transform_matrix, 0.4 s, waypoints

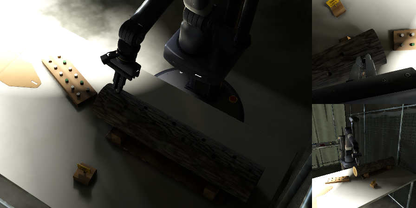R 542 -54 181, 34 -3 -94, -11 -99 0, 10. Base. Camera 1346 561 1519, -50 -28 -82, -55 84 5
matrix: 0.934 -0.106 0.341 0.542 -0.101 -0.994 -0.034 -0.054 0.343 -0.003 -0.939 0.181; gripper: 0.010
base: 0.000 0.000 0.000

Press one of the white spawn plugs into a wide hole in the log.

matrix: 0.934 -0.106 0.341 0.542 -0.100 -0.994 -0.034 -0.054 0.343 -0.002 -0.939 0.169; gripper: 0.026
